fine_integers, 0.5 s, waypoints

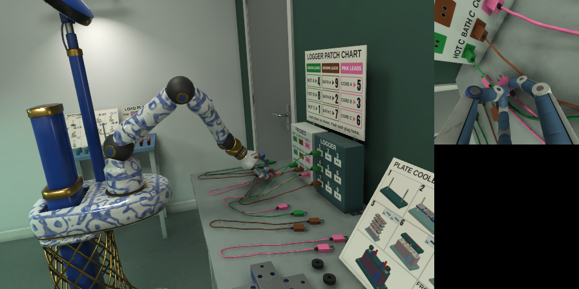R 652 56 41, 69 8 -72, -72 -9 -69, 9, tips 0 -2 139, 16 3 146, -18 3 145. Base. Camera 257 -1191 547, 14 95 -26, 98 -18 -10
65155,5554,4109,-18619,16551,-6686,888,0,-237,13942,1647,263,14598,-1807,277,14520,0,0,0

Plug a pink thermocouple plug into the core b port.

69357,-472,8915,-17795,16951,-7326,1029,0,659,13367,-1558,-909,12436,1324,-801,12515,21,25,6
